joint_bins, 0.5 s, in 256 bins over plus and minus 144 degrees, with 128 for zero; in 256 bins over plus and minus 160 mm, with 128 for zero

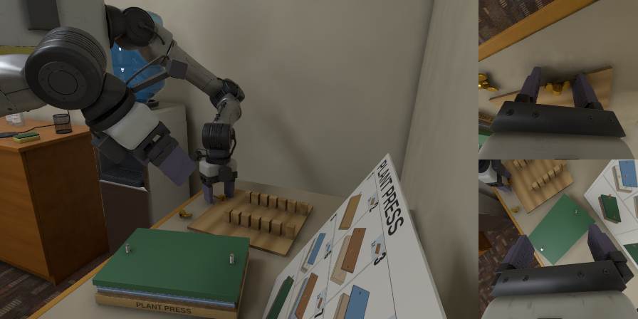R joints 62 17 -62 85 -97 73 -34, 560 45 245, -3 62 -78, 100 2 -2, 94. L joints 7 58 -42 120 46 -82 40, 324 323 20, 0 0 -100, 14 99 0, 56. Torso joints 412. Base. Camera 959 -150 392, -72 62 -32, 65 76 0

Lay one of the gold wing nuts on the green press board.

128 128 128 128 128 128 128 255 128 128 128 128 128 128 128 47 128 128 128 128
